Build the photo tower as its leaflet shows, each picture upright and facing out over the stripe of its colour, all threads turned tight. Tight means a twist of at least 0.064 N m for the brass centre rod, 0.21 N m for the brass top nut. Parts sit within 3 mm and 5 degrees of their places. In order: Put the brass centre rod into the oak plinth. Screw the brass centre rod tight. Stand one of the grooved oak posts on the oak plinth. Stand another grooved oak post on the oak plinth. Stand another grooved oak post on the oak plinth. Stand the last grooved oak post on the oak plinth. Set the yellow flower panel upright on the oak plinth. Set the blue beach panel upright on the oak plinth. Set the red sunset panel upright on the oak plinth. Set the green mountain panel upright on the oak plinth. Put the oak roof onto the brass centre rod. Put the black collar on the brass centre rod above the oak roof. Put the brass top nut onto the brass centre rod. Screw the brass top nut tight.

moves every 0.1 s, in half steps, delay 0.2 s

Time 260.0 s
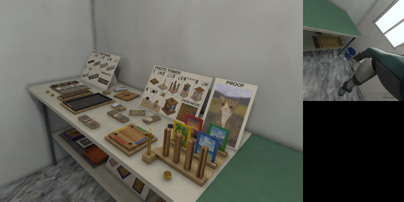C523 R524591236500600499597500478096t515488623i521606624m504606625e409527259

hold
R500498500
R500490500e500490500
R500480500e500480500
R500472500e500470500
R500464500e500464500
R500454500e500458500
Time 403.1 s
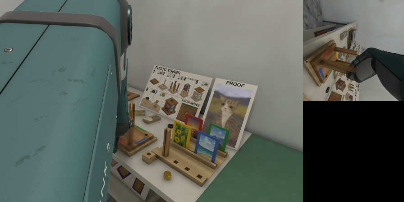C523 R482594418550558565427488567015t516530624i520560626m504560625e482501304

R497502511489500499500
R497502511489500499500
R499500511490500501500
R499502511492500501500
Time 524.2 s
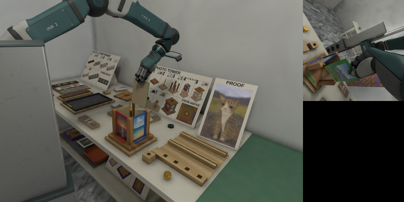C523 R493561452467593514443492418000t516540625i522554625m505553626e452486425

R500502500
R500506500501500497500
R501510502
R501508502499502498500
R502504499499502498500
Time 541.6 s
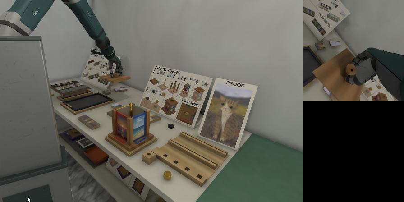C523 R446577539500600501551499586035t515521624i521571625m504570625e402463457

R491470471
R495486485
hold
hold
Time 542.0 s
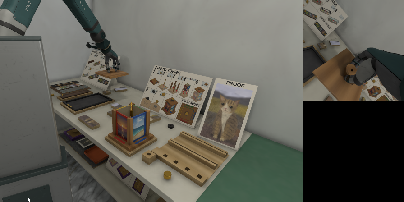C523 R444570532500600500552500585035t515521624i521571625m504570625e398458450

hold
hold
B495500500
B485500500
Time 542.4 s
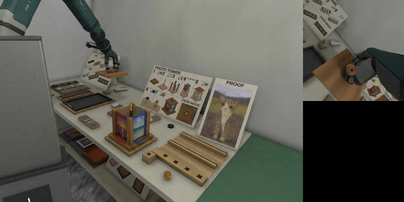C523 R444570532500600500552500585035t515521624i521571625m504570625e398458450

B473500500
B462500501
B453500501
B445500501
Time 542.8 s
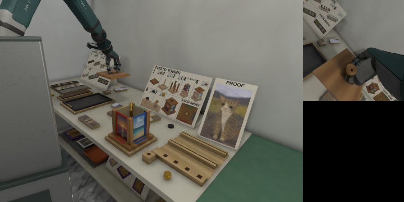C523 R449571523500600500552500585035t516521624i521571625m504570625e403458441

B439500501
B434500501
B432500501
R500498500 B431500501
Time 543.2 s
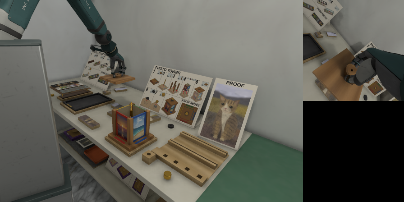C523 R462570498500600500552500585035t516521624i521571625m504570625e415458419

B432500501
B435500501
B441500500
B448500500
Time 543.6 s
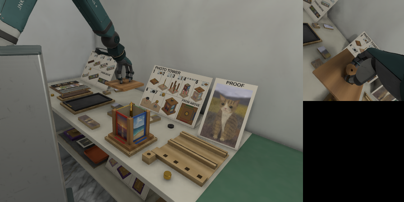C523 R473570475500600500552500586035t516521624i521571625m504570625e428458393

B456500500
B465500500
B476500500
B488500500
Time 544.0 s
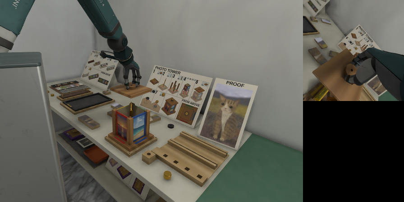C523 R482570457500600500552500586035t515521624i521571625m504570625e436458376

hold
hold
hold
hold
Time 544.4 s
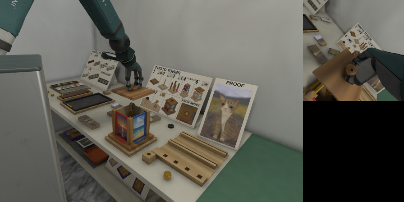C523 R483570456500600500552500586035t516521624i521571625m504570625e438458373

R498502480500502500500
R496506459500504500500
R496508440500506500500
R496510434500508500500
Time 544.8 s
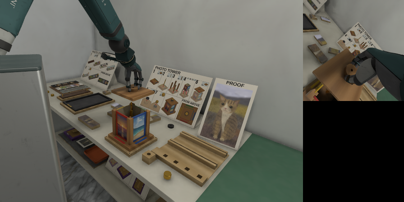C523 R483571452500600500553500585035t516521624i521571625m504570625e437457371

R497518451
R498522475
R499516492500502500500
R501506497
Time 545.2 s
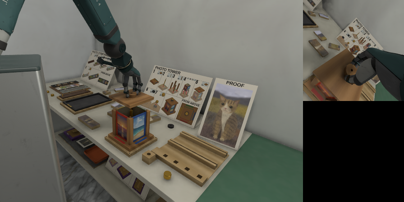C523 R482574442500600500556500583035t516521624i521571625m504570625e437456368

R499500498500500500500
hold
hold
hold
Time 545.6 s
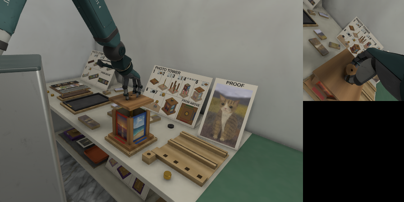C523 R482575442500600501556500583035t516521624i521571625m504570625e437456368

hold
R500500500
R499502503500498500500
Rt503519496
R500502500
R499506498500500500500
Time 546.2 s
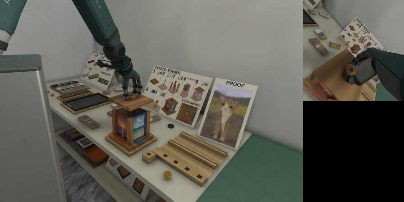C523 R482576442500600500556500583035t516521624i521571625m504570625e437456369

R499508498
R500508500
R500508500
R500506500
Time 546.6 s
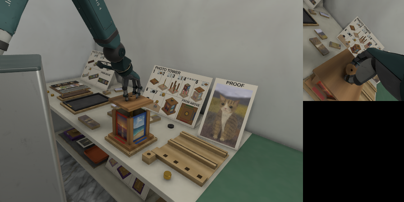C523 R482577442500600500556500583035t517520624i521570625m504570625e438456370

R500506500
R500508500t500520496i499486497
R500510500
R500510500
